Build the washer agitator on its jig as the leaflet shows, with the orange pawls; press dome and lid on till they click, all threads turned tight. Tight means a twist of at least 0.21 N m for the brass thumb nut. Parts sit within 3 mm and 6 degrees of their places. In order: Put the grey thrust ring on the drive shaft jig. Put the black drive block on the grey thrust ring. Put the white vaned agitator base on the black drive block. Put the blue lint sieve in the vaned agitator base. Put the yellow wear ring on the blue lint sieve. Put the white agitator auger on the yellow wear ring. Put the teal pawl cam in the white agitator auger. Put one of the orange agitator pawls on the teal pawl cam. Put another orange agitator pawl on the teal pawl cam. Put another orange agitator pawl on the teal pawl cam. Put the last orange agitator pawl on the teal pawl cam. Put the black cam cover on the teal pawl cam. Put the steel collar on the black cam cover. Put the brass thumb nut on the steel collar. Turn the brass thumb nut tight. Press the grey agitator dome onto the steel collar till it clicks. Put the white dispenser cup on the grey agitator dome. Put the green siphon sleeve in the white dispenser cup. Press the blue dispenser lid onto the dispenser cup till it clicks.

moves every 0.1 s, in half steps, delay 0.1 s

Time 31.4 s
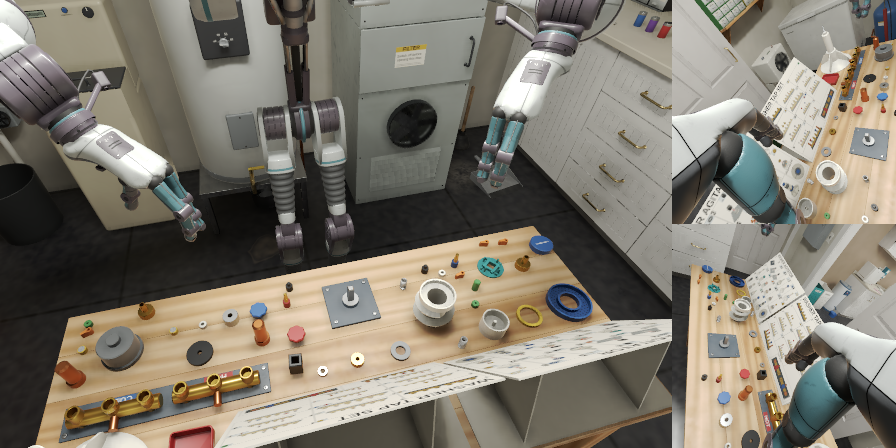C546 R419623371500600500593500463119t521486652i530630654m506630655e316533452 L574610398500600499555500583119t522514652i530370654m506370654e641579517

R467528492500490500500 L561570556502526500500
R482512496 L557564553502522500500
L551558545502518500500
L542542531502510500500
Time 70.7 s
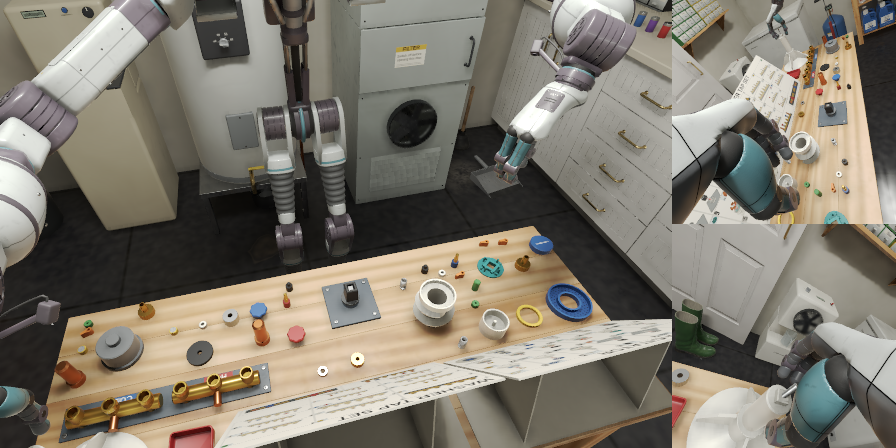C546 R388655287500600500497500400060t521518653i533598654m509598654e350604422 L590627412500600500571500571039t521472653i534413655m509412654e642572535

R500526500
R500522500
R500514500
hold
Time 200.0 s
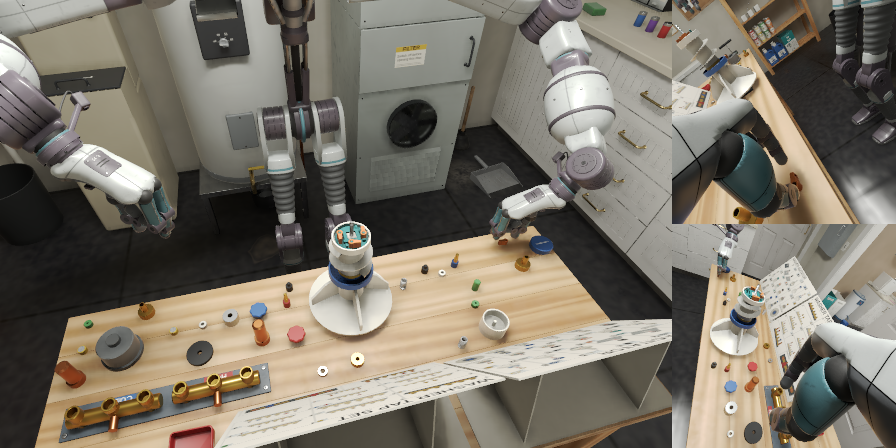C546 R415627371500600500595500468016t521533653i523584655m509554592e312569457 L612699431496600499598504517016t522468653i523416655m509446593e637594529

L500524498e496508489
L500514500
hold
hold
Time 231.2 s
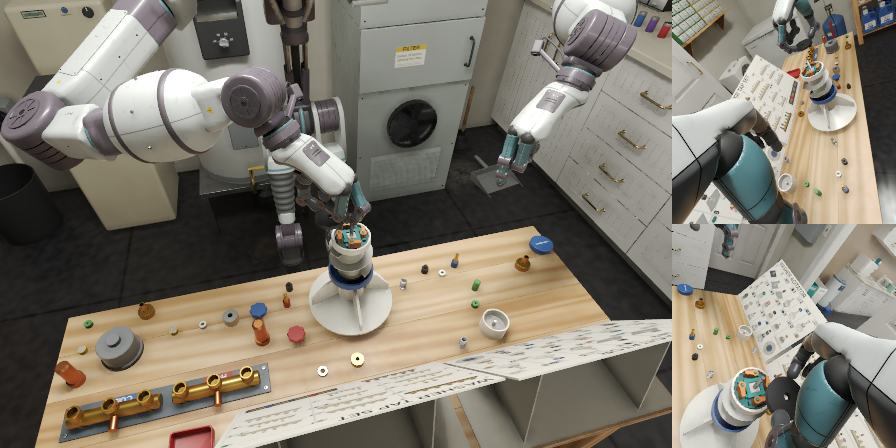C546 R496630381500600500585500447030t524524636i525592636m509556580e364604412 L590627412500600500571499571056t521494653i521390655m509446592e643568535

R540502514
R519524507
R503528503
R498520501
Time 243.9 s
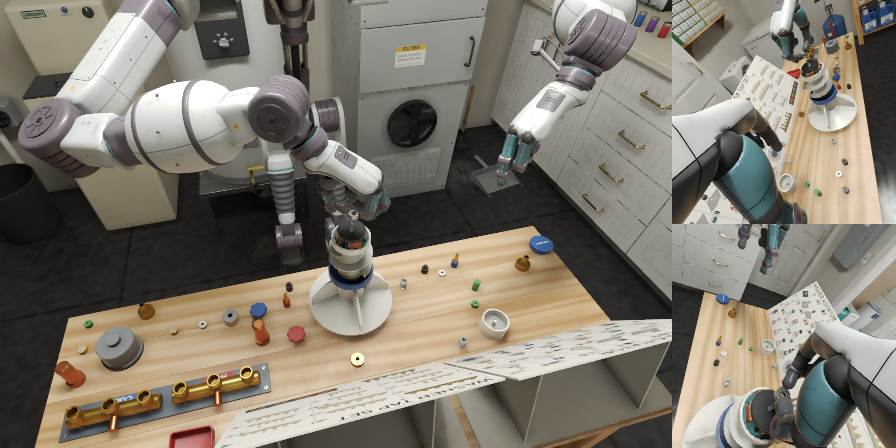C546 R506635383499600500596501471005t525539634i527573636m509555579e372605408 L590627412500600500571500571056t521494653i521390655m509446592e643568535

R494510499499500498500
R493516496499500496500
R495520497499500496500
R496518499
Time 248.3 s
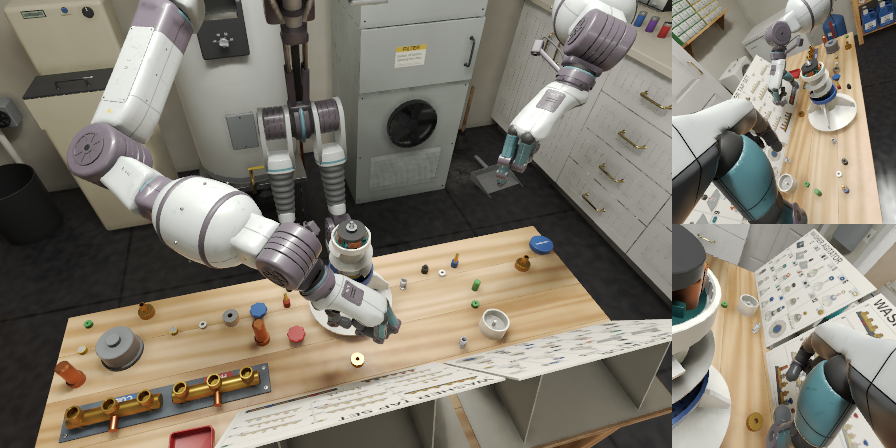C546 R508684347500600501596500471022t525529634i525587635m509555593e388621411 L590627412500600500571500571056t521494653i521390655m509446592e643568535

R501586496
R500566498
R500546500
R501530502
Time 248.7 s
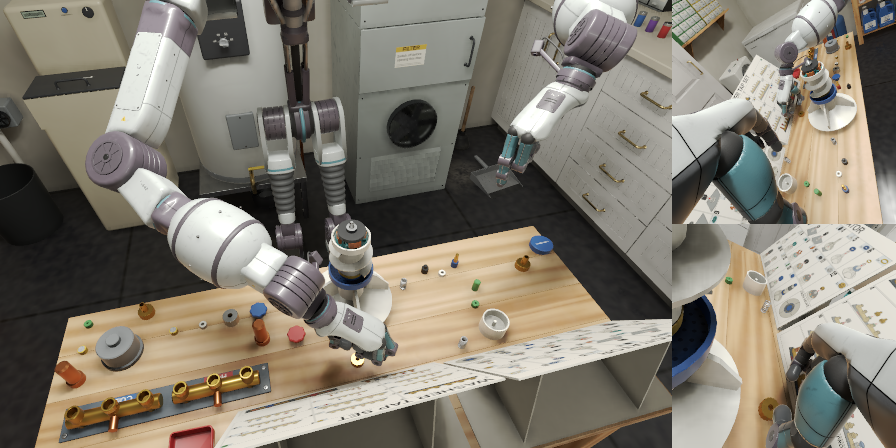C546 R508701346500600500596500471022t525529634i525587635m509555593e392626414 L590627412500600500571500571056t521494653i521390655m509446592e643568535

R500514502
hold
hold
hold
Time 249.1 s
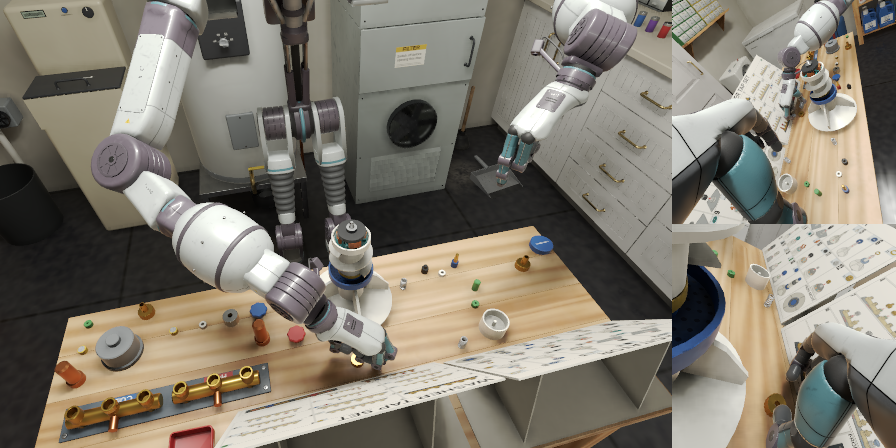C546 R508703346500600500596500471022t525529634i525587635m509555593e392627414 L590627412500600500571500571056t521494653i521390655m509446592e643568535

R498502500
R494504501
R491506502
R491506502
R494508501
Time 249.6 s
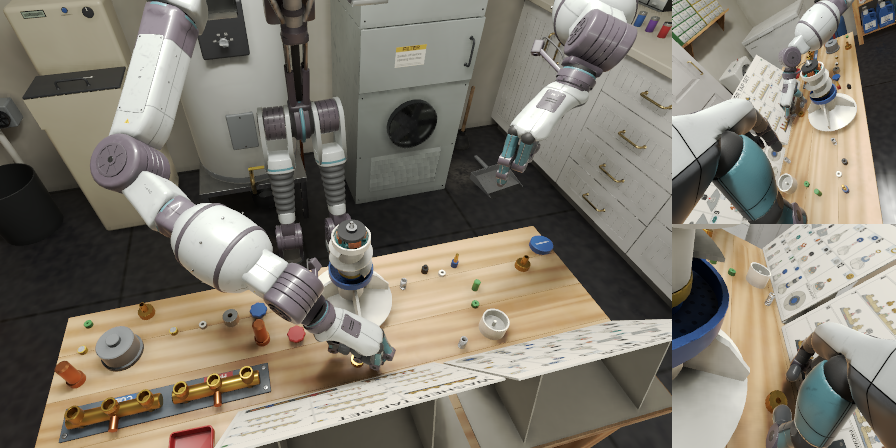C546 R507704346500600500596500471022t525529634i525587635m509555593e391627415 L590627412500600500571500571056t521494653i521390655m509446592e643568535

R496512499
R500512500
R502512500
R500512500
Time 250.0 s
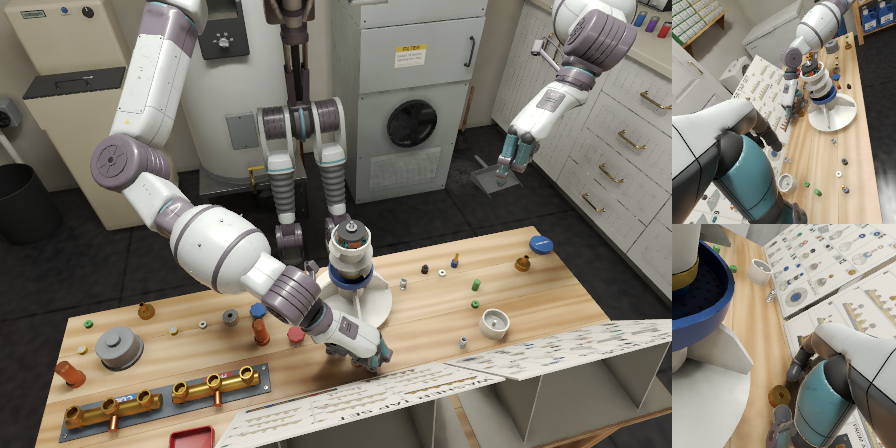C546 R506706346500600500596500471022t525529634i525587635m509555593e391628415 L590627412500600500571500571056t521494653i521390655m509446592e643568535

R498512501
R500512500
R500512500
R500512500
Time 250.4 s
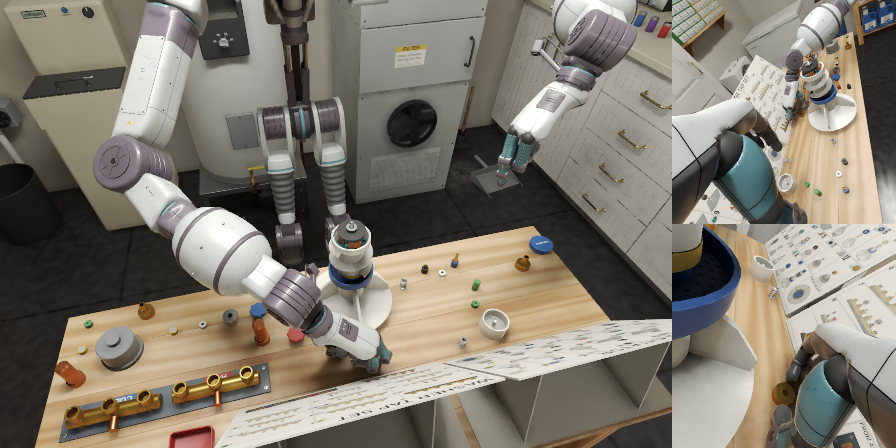C546 R506709346500600500596500471022t525529634i525587635m509555593e392629416 L590627412500600500571500571056t521494653i521390655m509446592e643568535

R500510500
R500510500
R500512500
R500514500
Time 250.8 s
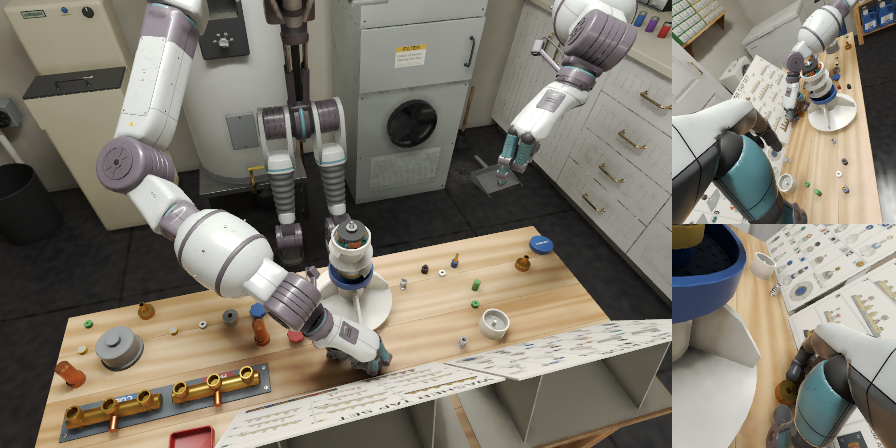C546 R506711346500600500596500471022t525529633i525587635m509555593e393630416 L590627412500600500571500571056t521494653i521390655m509446592e643568535

R500500500
hold
Ri500501501
hold
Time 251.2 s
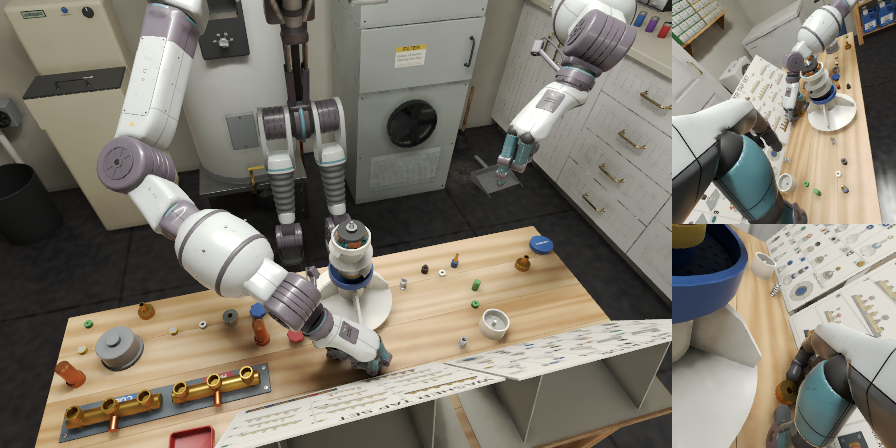C546 R506711347500600500596500471021t524529633i525587635m509555593e393630416 L590627412500600500571500571056t521494653i521390655m509446592e643568535

R498500500
hold
Rt500504500i500497501
Rt499505500i500495500
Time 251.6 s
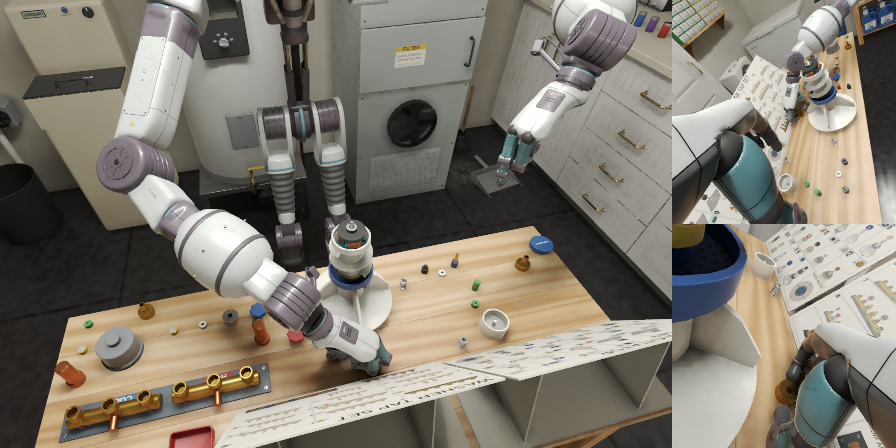C546 R506711347500600500596500471022t524529633i525588635m509555593e393630416 L590627412500600500571500571056t521494653i521390655m509446592e643568535

hold
Rt500503500i501495500
Ri500495500
hold
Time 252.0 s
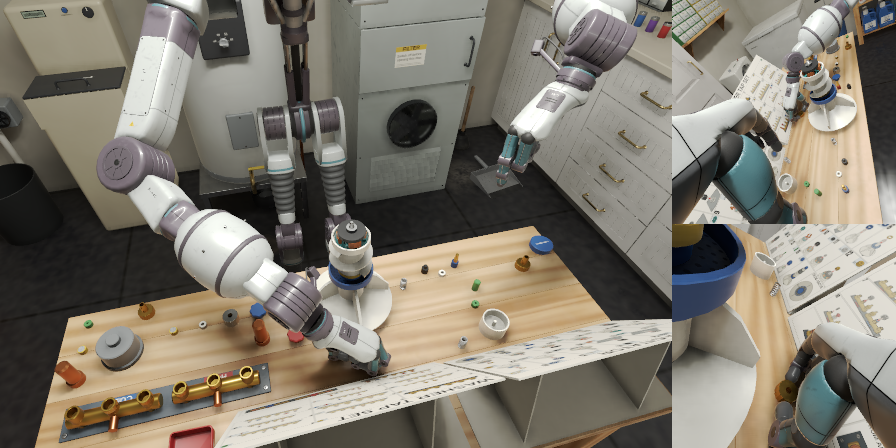C546 R506711346500600500596500471014t524534634i526582635m509555593e393630416 L590627412500600500571500571056t521494653i521390655m509446592e643568535

Rt500497500i500499500
Rt500500499i500498499m500500499
Rt501504498i501496498m500499496
Rt501506498i501494498
Ri501495498m500500496
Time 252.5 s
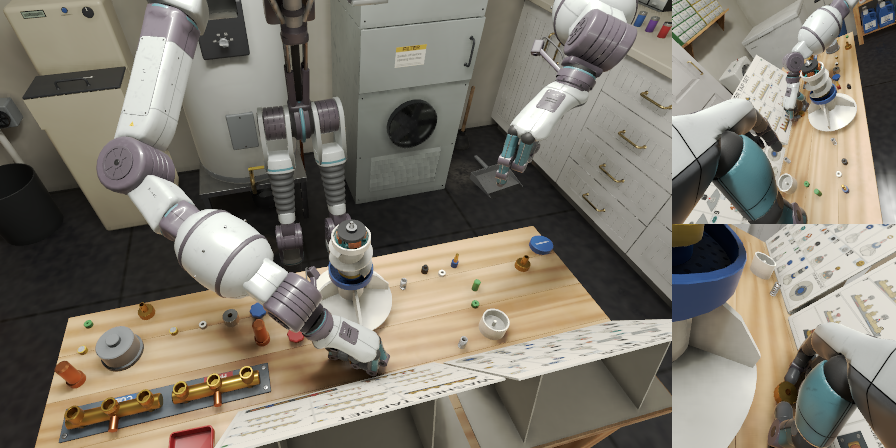C546 R506711346500600500596500471012t524534633i526579635m509554591e393630416 L590627412500600500571500571056t521494653i521390655m509446592e643568535

Rt500506498i501493498m500500496
Rm500500496
Rt500506498m500500496
Rm500500496
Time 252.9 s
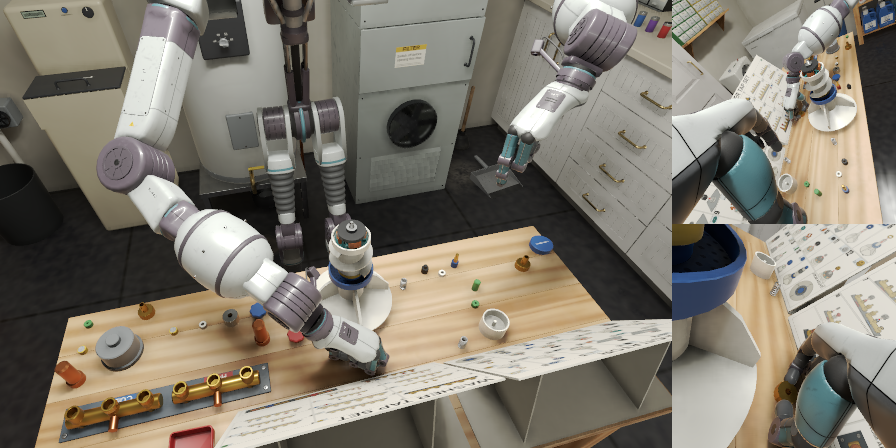C546 R506711346500600500596500471011t524535633i526579635m509554586e393630416 L590627412500600500571500571056t521494653i521390655m509446592e643568535

Rm500500496
hold
Rm500501497
hold
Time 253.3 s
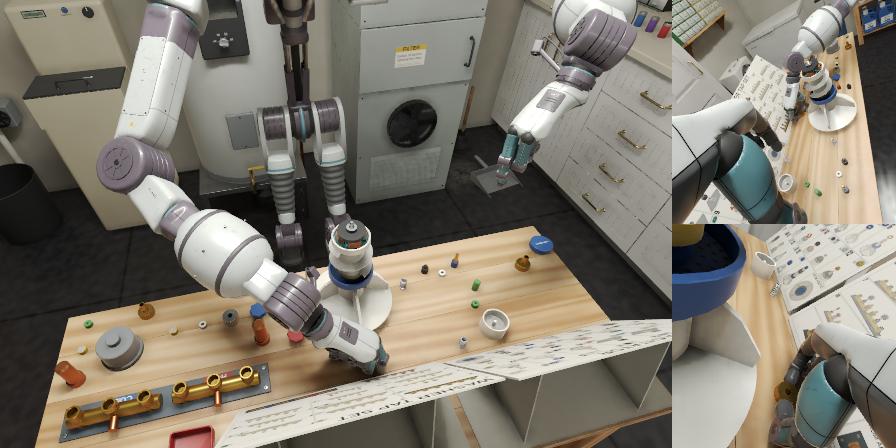C546 R506711346500600500596500471011t524535633i526579635m509554581e393630416 L590627412500600500571500571056t521494653i521390655m509446592e643568535

R500494500
R500482500
R500470500
R500462500m500501499
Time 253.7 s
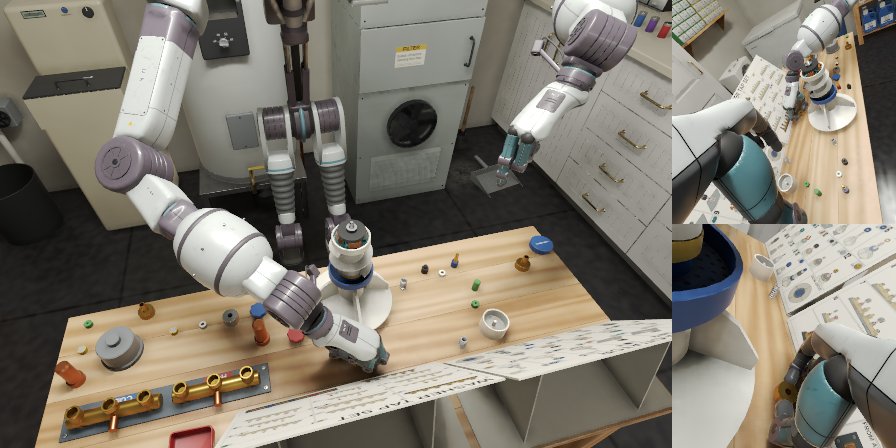C546 R506708346500600500596500471011t524535633i526579635m509555580e391629416 L590627412500600500571500571056t521494653i521390655m509446592e643568535

R500450502500498498500
R499432504502494499500
R501416506502492500500
R500404508500490500500
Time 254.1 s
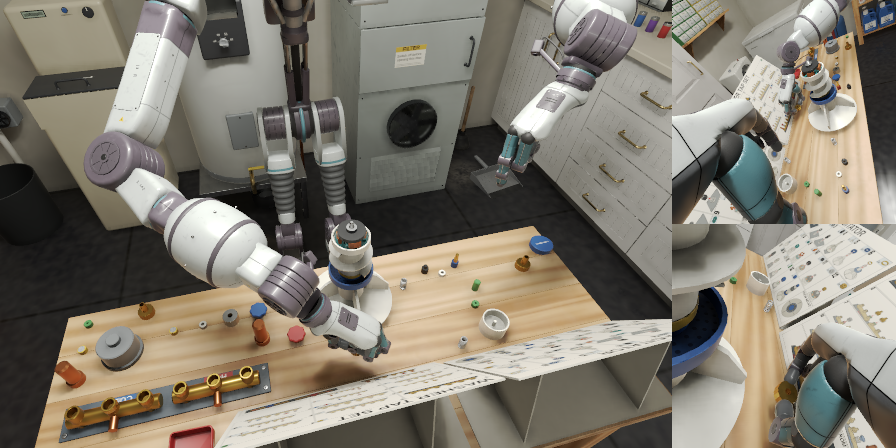C546 R506694347500600500597500474012t524535633i526579635m509556579e388624413 L590627412500600500571500571056t521494653i521390655m509446592e643568535

R499398514500490500500e476456478
R499398520502488500500
R498396524502486500500
R499400529502486500500
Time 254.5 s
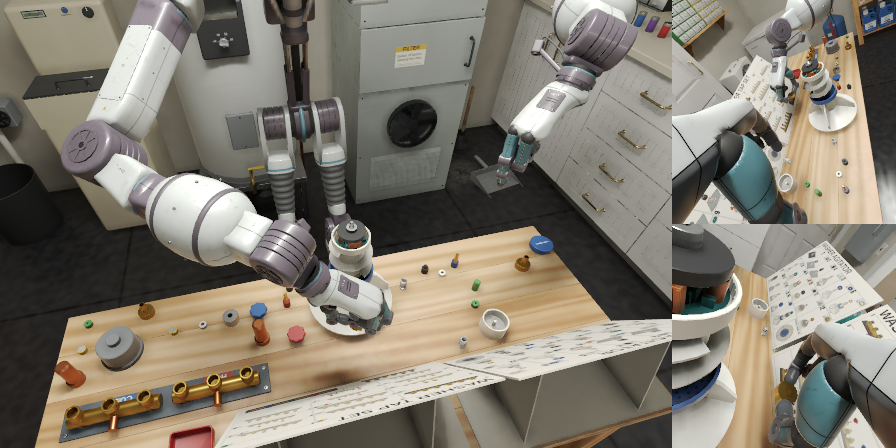C546 R506672351500600499598499483012t524535633i526579635m509556579e383616410 L590627412500600500571500571056t521494653i521390655m509446592e643568535

R500400533502486500500
R501400539502484500500
R499404547502484500500e485460484
R498408551502486500500
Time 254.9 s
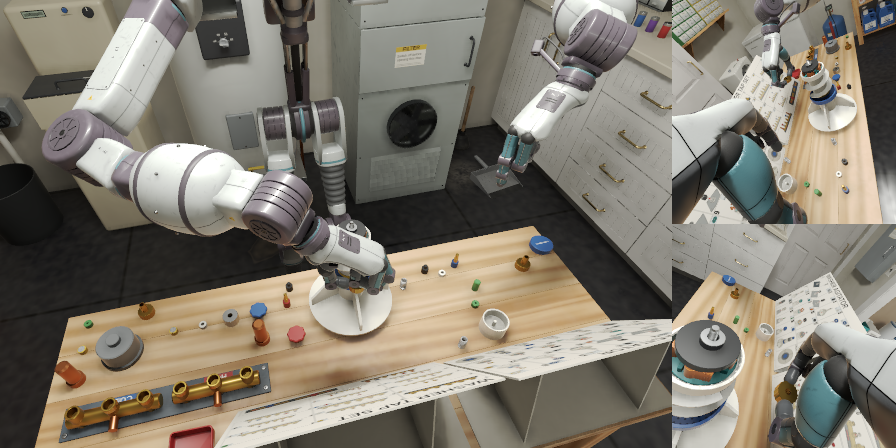C546 R506651359501600499600499493012t524535633i526579635m509556579e379608407 L590627412500600500571500571056t521494653i521390655m509446592e643568535

R499412557502488500500
R499418566504488501500
R497424571502488500500
R498436576502490500500
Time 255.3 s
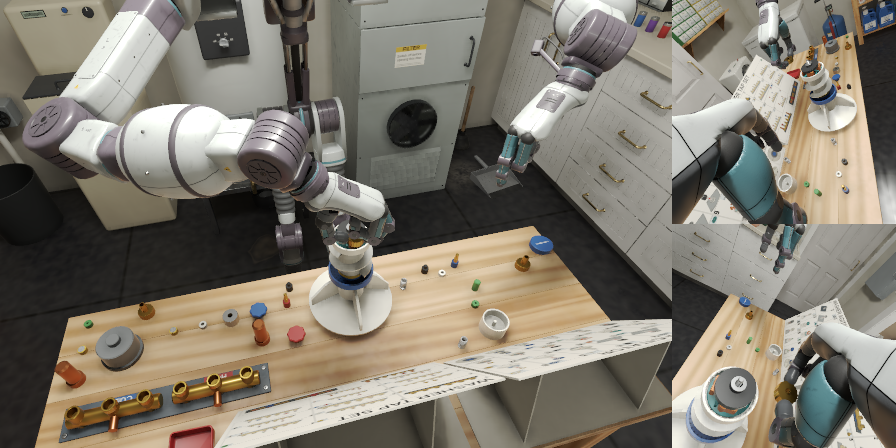C546 R506633372501600499600499502012t524535633i526579635m509556579e376602405 L590627412500600500571500571056t521494653i521390655m509446592e643568535

R500464570502492500500
R501500549
R500528527
R500536510502498500500
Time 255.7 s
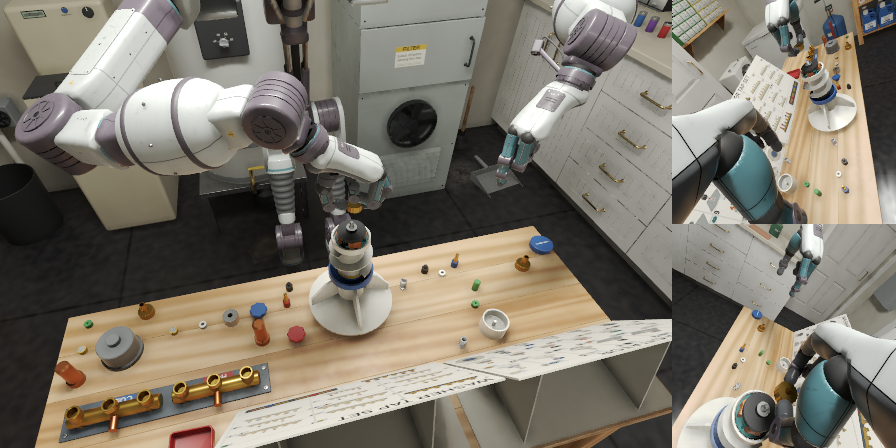C546 R506632383500600499600500505012t524535633i526579635m509556579e374602406 L590627412500600500571500571056t521494653i521390655m509446592e643568535

R500526502502498500500e497504503
R500512498
hold
hold
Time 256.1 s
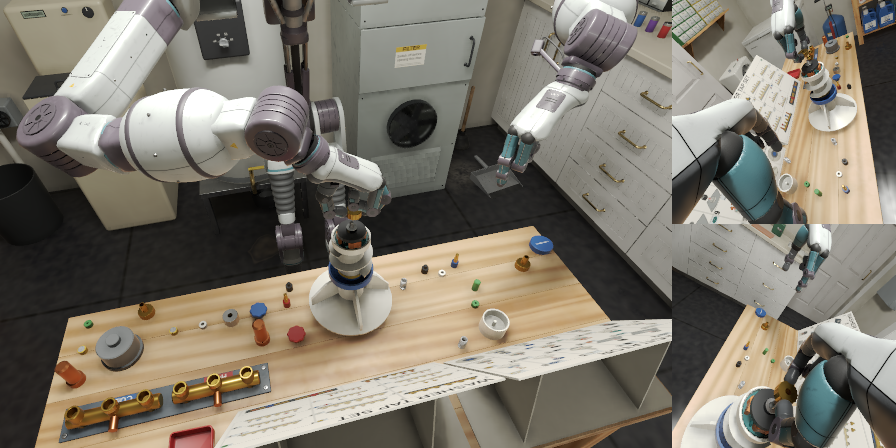C546 R506635383500600500600500506012t524535633i526579635m509556579e373603407 L590627412500600500571500571056t521494653i521390655m509446592e643568535

hold
R500502500
R498506500
R496508499
R496510499
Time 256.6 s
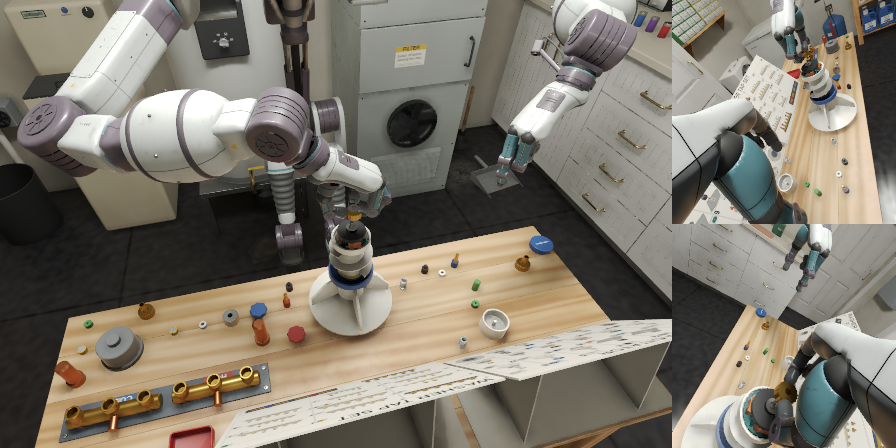C546 R506636383500600500600500506012t524535633i526579635m509556579e373603407 L590627412500600500571500571056t521494653i521390655m509446592e643568535

R498510500500500498500
R498510500
R498510500
R500512500
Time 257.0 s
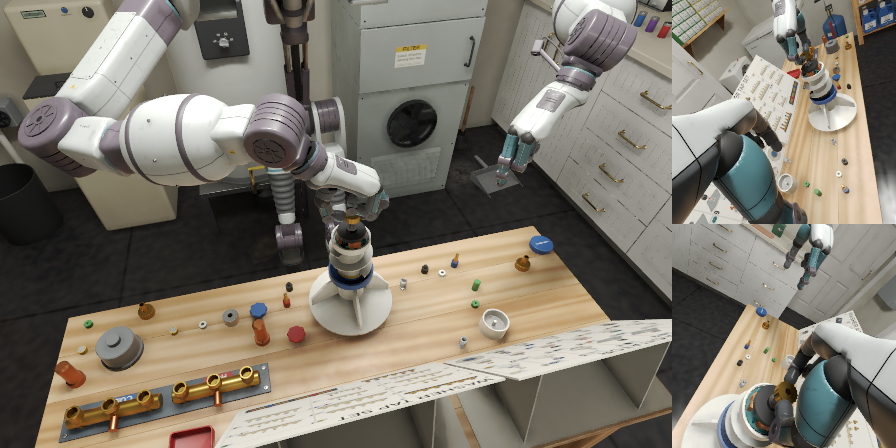C546 R505638383501600500600499506012t524535633i526579635m509556579e372605408 L590627412500600500571500571056t521494653i521390655m509446592e643568535

R500512500
R500510500498500500500
R500510500
R500510502
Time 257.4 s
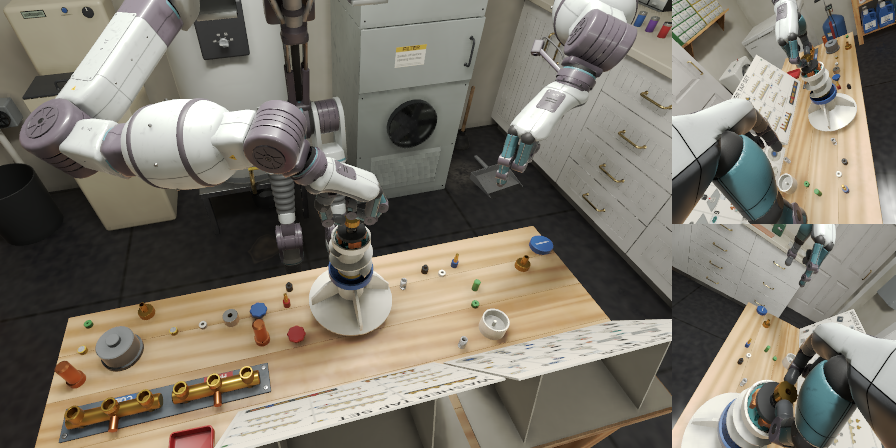C546 R505641383501600500600499506012t524535633i526579635m509556579e372606409 L590627412500600500571500571056t521494653i521390655m509446592e643568535

R500510500
R500510500
R500500500
hold
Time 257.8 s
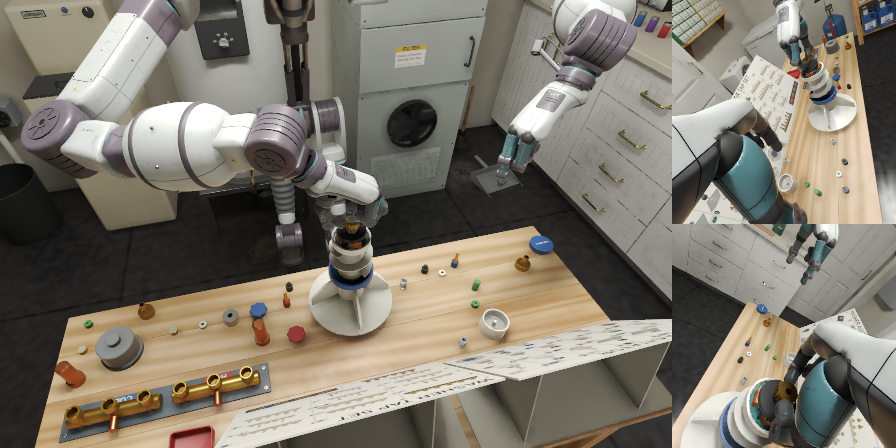C546 R505642383501600499600499506012t524535633i526579635m509556579e372606409 L590627412500600500571500571056t521494653i521390655m509446592e643568535

hold
hold
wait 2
R500500500500504500500
R500500500501518502500
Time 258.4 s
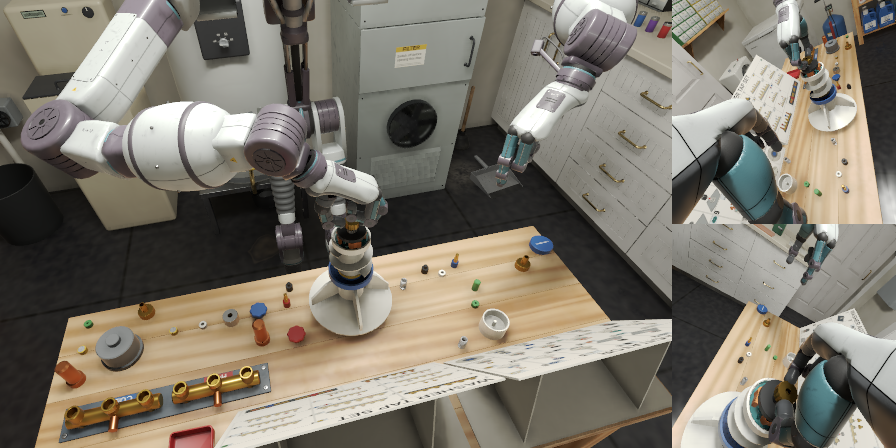C546 R505642383501600499600499506012t524535633i526579635m509556579e372606409 L590627412500600500571500571056t521494653i521390655m509446592e643568535

R500500500501534502500
R498502500501556502500
R496502499502574500500
R496502501500580500500
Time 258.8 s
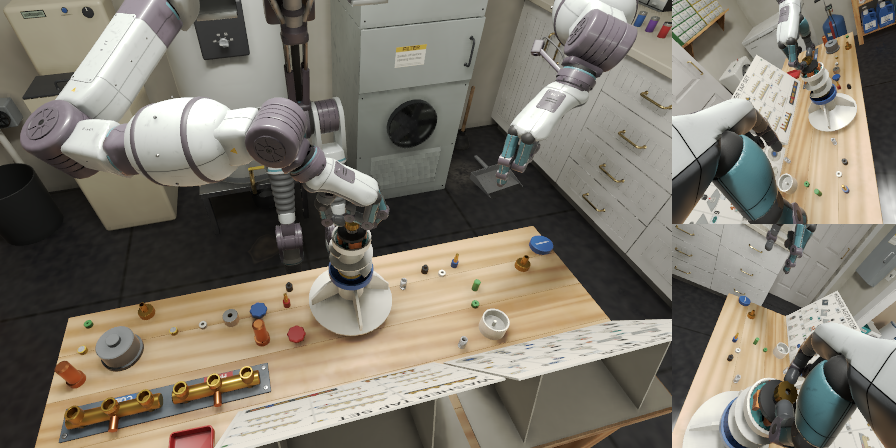C546 R504642383500600501597500474012t524535633i526579635m509556579e370608411 L590627412500600500571500571056t521494653i521390655m509446592e643568535

R498502501498582500500
R498502500500582502500
R500502500500582502500
R498502501500584502500
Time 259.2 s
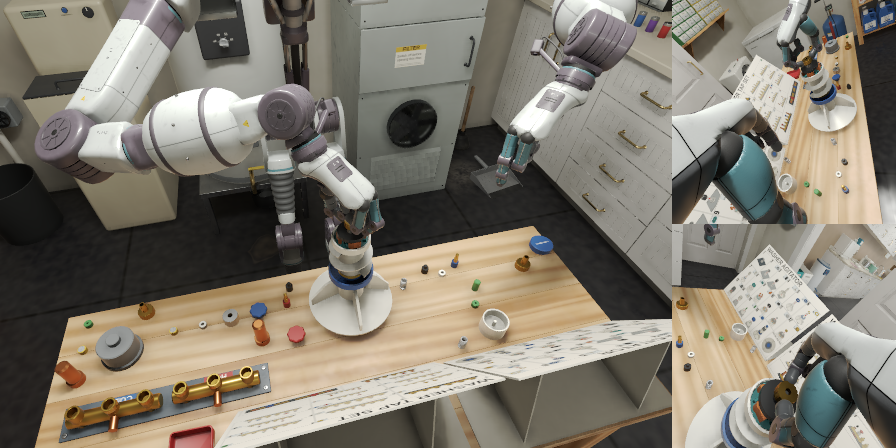C546 R504642383501600501565500424012t524535633i526579635m509556579e376617413 L590627412500600500571500571056t521494653i521390655m509446592e643568535

R498502501500580502500
R500502502499566504500
R500502502499548504500
R500502502499526504500
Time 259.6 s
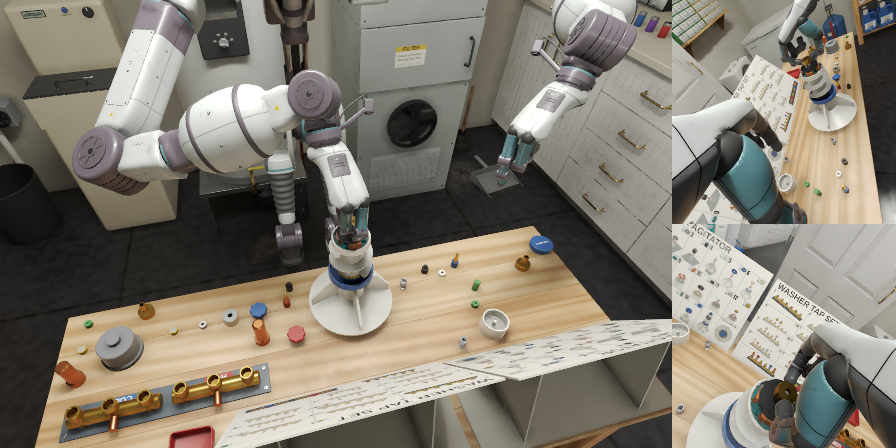C546 R503642383502600501518500402012t524535633i526579635m509556579e389625413 L590627412500600500571500571056t521494653i521390655m509446592e643568535

hold
hold
hold
Rt501504499i501494498
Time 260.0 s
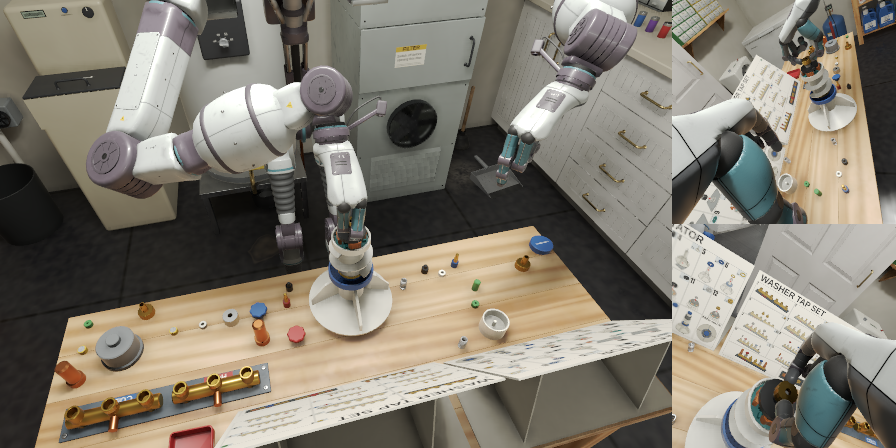C546 R503642383501600500511500401012t524535633i526579635m509556579e391625413 L590627412500600500571500571056t521494653i521390655m509446592e643568535

Rt500501500i500498500
Rt500499500i500501500
hold
Rt500499500i500501500
Rt500499500i500501500
Rt500496500i499503500
hold
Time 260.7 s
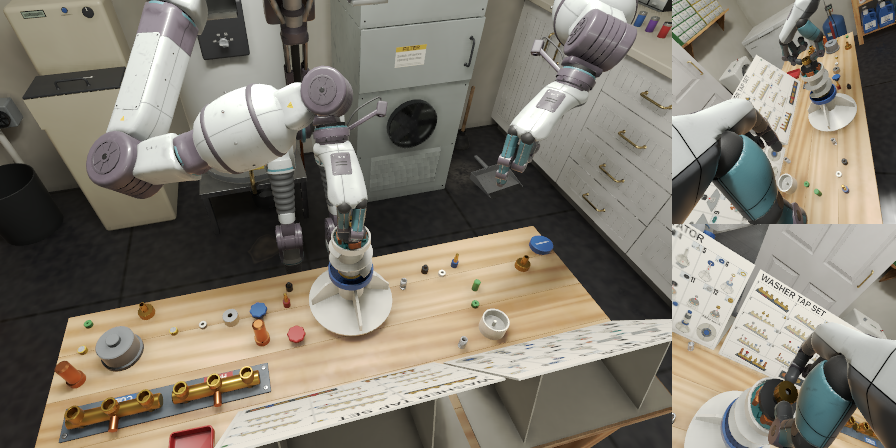C546 R503642383501600500511500401016t524533633i526581635m509556579e391625413 L590627412500600500571500571056t521494653i521390655m509446592e643568535

Rt500497500i500502500
Rt500499500i500502500m500499503
Rt500501500m500498508
R500488500t500502500m500498509e502490492
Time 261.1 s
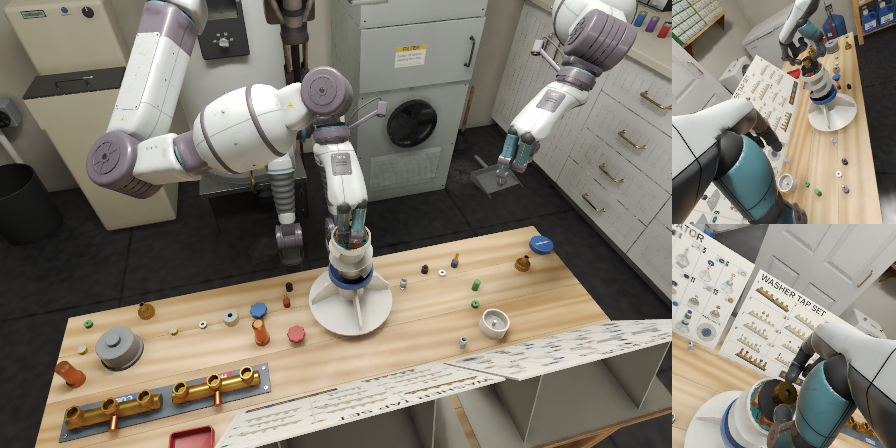C546 R503642383501600500511500401019t524530633i526584635m509555582e391625413 L590627412500600500571500571056t521494653i521390655m509446592e643568535

R500474500m500499509e505484487
R500460500m500500506
R500456500m500501504
R500462500
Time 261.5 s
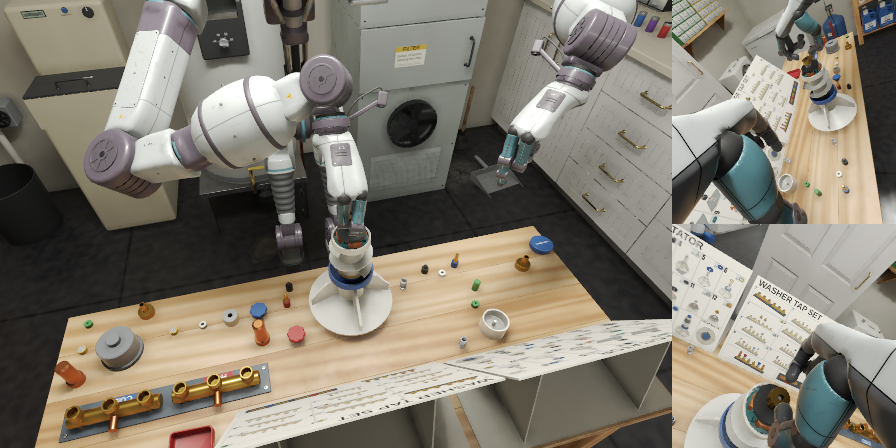C546 R503636383501600500511500401017t524532633i526585635m509554591e392623411 L590627412500600500571500571056t521494653i521390655m509446592e643568535

R500474500m500500502
R500486500
hold
hold
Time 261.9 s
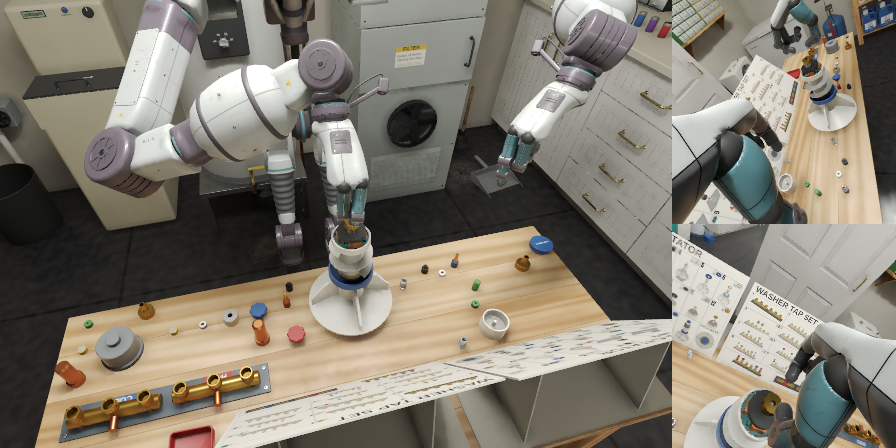C546 R503631383501600500511500401017t524532633i526585635m509554593e394620409 L590627412500600500571500571056t521494653i521390655m509446592e643568535

hold
Rt500499502i500502503
Rt501492510i500511512m499502514
Rt501476519i501527519m498513538
Rt500463517i504538514m499548556
Rt500465509i507531506m501571546
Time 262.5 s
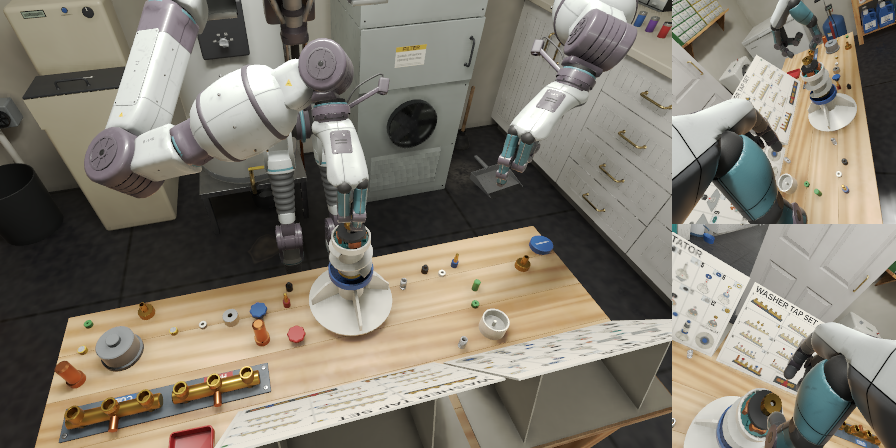C546 R503631383501600500511500401059t525510651i526612654m507567632e394620409 L590627412500600500571500571056t521494653i521390655m509446592e643568535

Rt498478501i507517500m502554523
Rt497491499i505506499m502531503
Rt497496499m501513499
hold
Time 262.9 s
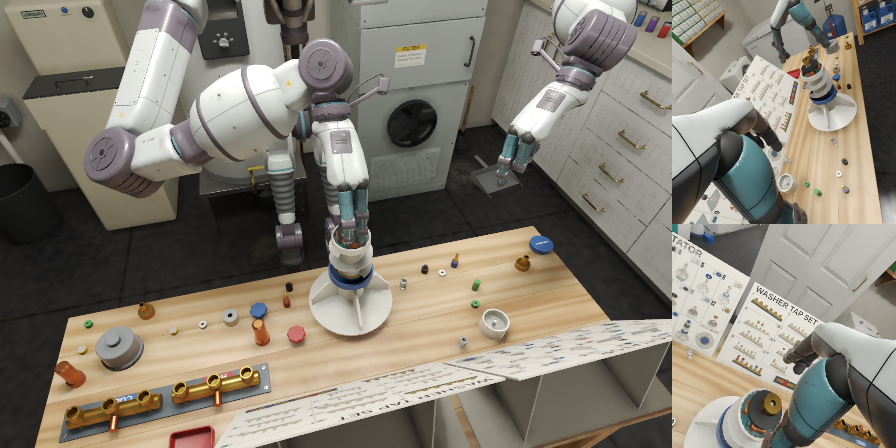C546 R503631383501600500511500401117t522488652i533628654m509623654e394620409 L590627412500600500571500571056t521494653i521390655m509446592e643568535

Rm500505500
R502500500500494502500t500504501i500497500m500493500
R505500505500482502500t500508501i500494500m500489500
R505500505500466502500t500511501i500492500m500488500
